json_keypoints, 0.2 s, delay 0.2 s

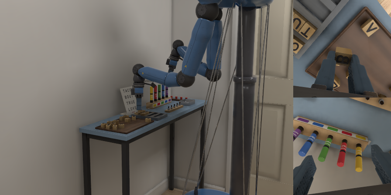R 372 -357 224, 29 -14 -95, -13 97 -19, 94. L 479 44 83, 0 0 -100, -28 96 0, 25. Base. Camera -67 2035 531, 24 -95 -18, -97 -24 0
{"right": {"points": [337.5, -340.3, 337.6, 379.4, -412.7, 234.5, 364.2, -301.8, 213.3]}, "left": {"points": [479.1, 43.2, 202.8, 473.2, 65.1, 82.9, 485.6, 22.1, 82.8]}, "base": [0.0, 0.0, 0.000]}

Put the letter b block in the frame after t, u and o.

{"left": {"points": [470.6, -9.5, 202.1, 474.8, -0.3, 82.1, 465.4, -17.9, 82.1]}, "base": [-0.1, 0.0, 0.000]}
